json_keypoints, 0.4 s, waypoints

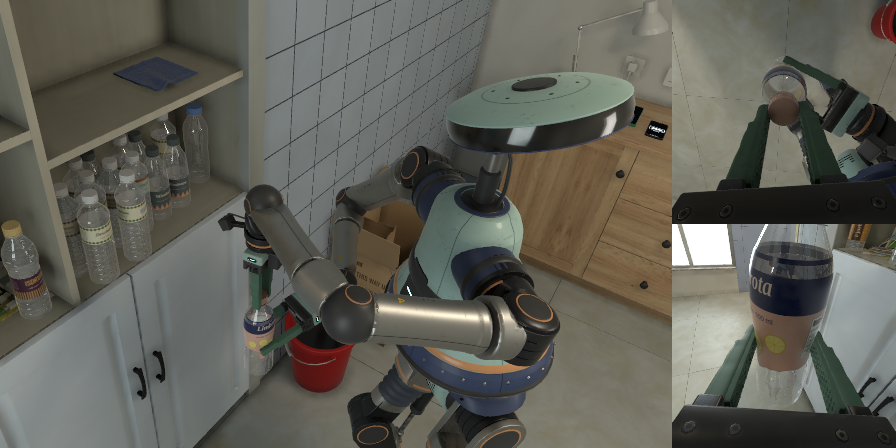R 442 -49 -2, 88 41 -23, 42 -91 -2, 53. L 436 -49 125, 1 1 -100, -58 -82 -2, 30. Camera 552 811 988, -22 -76 -61, -97 22 9
{"right": {"points": [336.0, -98.0, 24.9, 426.7, -15.6, -1.6, 457.1, -81.7, -3.2]}, "left": {"points": [434.9, -50.8, 245.1, 421.6, -69.5, 124.7, 450.4, -28.6, 125.6]}}

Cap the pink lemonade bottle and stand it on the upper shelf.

{"right": {"points": [335.5, -96.6, 24.5, 428.2, -18.2, -1.8, 455.0, -75.9, -2.3]}, "left": {"points": [435.3, -52.4, 245.3, 425.1, -52.3, 125.3, 445.0, -51.3, 125.3]}}
